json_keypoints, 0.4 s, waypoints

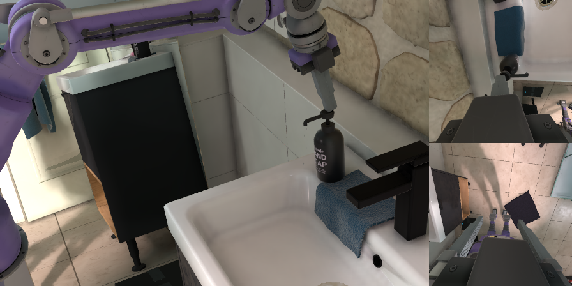R 413 20 349, 0 0 -100, 0 -100 0, 80. L 51 862 126, 1 26 -97, 0 -97 -26, 0. Camera 925 317 704, -80 28 -53, 39 91 -11
{"right": {"points": [413.3, 19.8, 469.2, 413.3, 69.9, 349.3, 413.3, -30.1, 349.2]}, "left": {"points": [50.1, 830.9, 242.3, 50.7, 852.4, 123.8, 50.8, 871.7, 128.9]}}

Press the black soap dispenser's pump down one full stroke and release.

{"right": {"points": [413.2, 20.3, 469.2, 413.3, 70.3, 349.2, 413.3, -29.7, 349.2]}, "left": {"points": [50.0, 831.6, 230.1, 50.5, 852.6, 111.6, 50.6, 872.4, 116.8]}}
